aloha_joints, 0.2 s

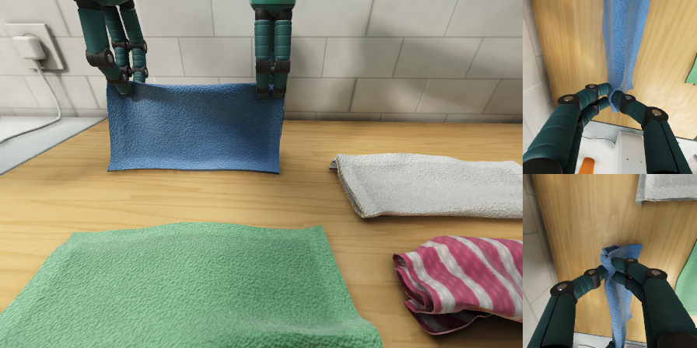R joints 100 31 -79 72 92 -84 -120, 539 -12 992, 11 0 -99, -99 -4 -11, 2, tips 0 -10 144, 12 9 145, -12 10 145. L joints 117 53 -112 89 -71 67 -126, 529 188 1002, 12 8 -99, -99 -3 -12, 0, tips 0 11 146, 12 -6 147, -12 -6 148. Torso joints 485. Base. Head 0 33. Camera 197 0 1062, 84 0 -54, 0 -100 0
[2.043, 0.931, -1.950, 1.562, -1.239, 1.172, -2.205, 0.00, 0.000, 0.011, 0.146, 0.012, -0.006, 0.147, -0.012, -0.006, 0.148, 1.754, 0.535, -1.375, 1.263, 1.605, -1.472, -2.091, 0.02, 0.000, -0.010, 0.144, 0.012, 0.009, 0.145, -0.012, 0.010, 0.145, 0.485, 0.000, 0.000, 0.000, 0.000, 0.576]

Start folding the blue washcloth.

[2.058, 0.939, -1.941, 1.569, -1.252, 1.173, -2.211, 0.00, 0.000, -0.003, 0.139, 0.012, 0.006, 0.142, -0.012, 0.007, 0.142, 1.767, 0.552, -1.371, 1.290, 1.595, -1.473, -2.058, 0.00, 0.000, -0.001, 0.140, 0.012, 0.002, 0.143, -0.012, 0.003, 0.143, 0.485, 0.000, 0.000, 0.000, 0.000, 0.576]
